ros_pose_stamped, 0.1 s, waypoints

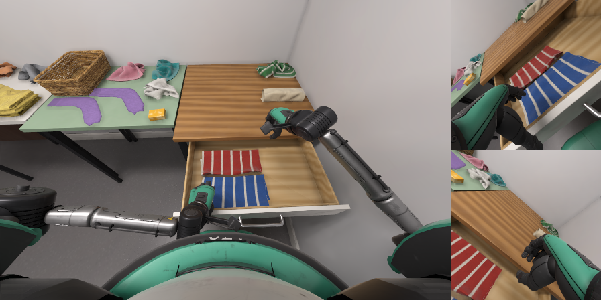R 474 -166 935, 18 3 -98, 97 14 18, 26, tips 15 26 124, 21 67 125, 4 68 125, -12 68 121, -28 70 109. L 255 56 783, 1 -1 -100, -100 7 -1, 96, tips 15 10 123, 21 -104 125, 4 -104 125, -12 -105 122, -28 -102 104. Base. Head 0 52. Camera 103 0 1349, 57 0 -82, 0 -100 0
right_pose: {position: {x: 0.4739, y: -0.1657, z: 0.9346}, orientation: {x: 0.653, y: 0.752, z: 0.071, w: 0.056}}
right_gripper: {position: 0.0264}
right_thumb: {thumb_x: 0.0150, thumb_y: 0.0259, thumb_z: 0.1242}
right_index: {index_x: 0.0208, index_y: 0.0672, index_z: 0.1252}
right_middle: {middle_x: 0.0040, middle_y: 0.0675, middle_z: 0.1253}
right_ring: {ring_x: -0.0122, ring_y: 0.0678, ring_z: 0.1214}
right_little: {little_x: -0.0276, little_y: 0.0699, little_z: 0.1093}
left_pose: {position: {x: 0.2551, y: 0.0564, z: 0.7835}, orientation: {x: -0.681, y: 0.732, z: -0.004, w: 0.001}}
left_gripper: {position: 0.0960}
left_thumb: {thumb_x: 0.0148, thumb_y: 0.0103, thumb_z: 0.1235}
left_index: {index_x: 0.0209, index_y: -0.1040, index_z: 0.1247}
left_middle: {middle_x: 0.0041, middle_y: -0.1039, middle_z: 0.1254}
left_ring: {ring_x: -0.0124, ring_y: -0.1054, ring_z: 0.1220}
left_little: {little_x: -0.0279, little_y: -0.1021, little_z: 0.1035}
base: {forward: 0.0000, left: 0.0000, turn_left: 0.000}
head: {pan: -0.001, tilt: 0.899}

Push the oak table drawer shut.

right_pose: {position: {x: 0.4740, y: -0.1657, z: 0.9346}, orientation: {x: 0.653, y: 0.752, z: 0.071, w: 0.060}}
right_gripper: {position: 0.0272}
right_thumb: {thumb_x: 0.0150, thumb_y: 0.0260, thumb_z: 0.1242}
right_index: {index_x: 0.0211, index_y: 0.0674, index_z: 0.1259}
right_middle: {middle_x: 0.0039, middle_y: 0.0680, middle_z: 0.1257}
right_little: {little_x: -0.0274, little_y: 0.0702, little_z: 0.1096}
left_pose: {position: {x: 0.2597, y: 0.0564, z: 0.7682}, orientation: {x: -0.681, y: 0.732, z: -0.004, w: 0.001}}
left_thumb: {thumb_x: 0.0147, thumb_y: 0.0096, thumb_z: 0.1239}
left_index: {index_x: 0.0209, index_y: -0.1042, index_z: 0.1246}
left_middle: {middle_x: 0.0041, middle_y: -0.1041, middle_z: 0.1254}
left_ring: {ring_x: -0.0123, ring_y: -0.1054, ring_z: 0.1221}
left_little: {little_x: -0.0280, little_y: -0.1033, little_z: 0.1032}
base: {forward: 0.0004, left: 0.0000, turn_left: 0.000}
